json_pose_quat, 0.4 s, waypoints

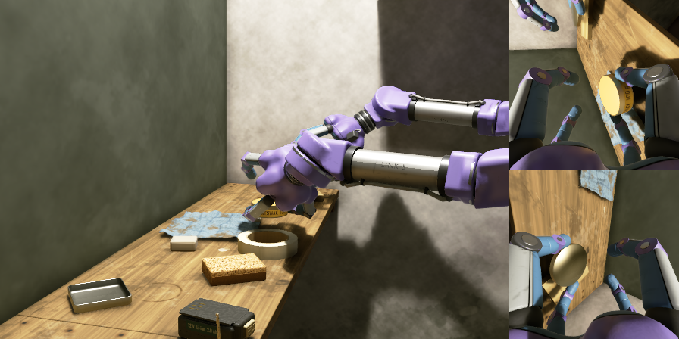R 904 -216 109, 70 42 -58, 71 -45 54, 95, tips 0 -69 179, 45 0 175, 0 46 175, -67 5 179. L 853 38 94, 69 -61 -39, -68 -35 -65, 93, tips 0 63 179, 50 0 177, 0 -50 177, -63 -3 179. Camera 276 1041 341, 52 -84 -17, -85 -52 1
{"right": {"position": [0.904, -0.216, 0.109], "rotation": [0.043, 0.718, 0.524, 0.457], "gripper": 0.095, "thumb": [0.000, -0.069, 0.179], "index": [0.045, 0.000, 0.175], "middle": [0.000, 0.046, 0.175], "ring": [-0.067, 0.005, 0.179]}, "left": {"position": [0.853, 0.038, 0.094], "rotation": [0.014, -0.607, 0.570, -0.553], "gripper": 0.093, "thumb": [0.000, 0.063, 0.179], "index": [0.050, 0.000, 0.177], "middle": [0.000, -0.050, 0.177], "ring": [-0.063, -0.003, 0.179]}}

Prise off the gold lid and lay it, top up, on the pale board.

{"right": {"position": [0.933, -0.265, 0.108], "rotation": [0.112, 0.797, 0.409, 0.430], "gripper": 0.083, "thumb": [0.000, -0.056, 0.177], "index": [0.050, 0.000, 0.176], "middle": [0.000, 0.050, 0.176], "ring": [-0.050, -0.008, 0.176]}, "left": {"position": [0.870, 0.138, 0.101], "rotation": [0.102, -0.687, 0.471, -0.544], "gripper": 0.080, "thumb": [0.000, 0.055, 0.177], "ring": [-0.050, 0.005, 0.177]}}
